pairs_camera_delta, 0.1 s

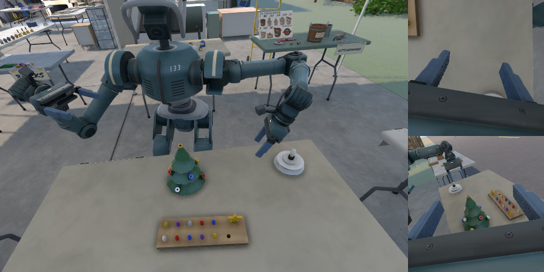R -368 -94 570, 96 25 -14, -27 62 -74, 110. L 199 36 683, -39 71 59, 18 -57 80, 79. Base. Camera 659, -4 -75 -66

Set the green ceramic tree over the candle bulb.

R: position x=+0 y=+0 z=+0 | L: position x=-40 y=+1 z=-16 rotation rx=+0.5 ry=-9.2 rz=+0.5 | base forward=+0 left=+0 turn_left=+0.0
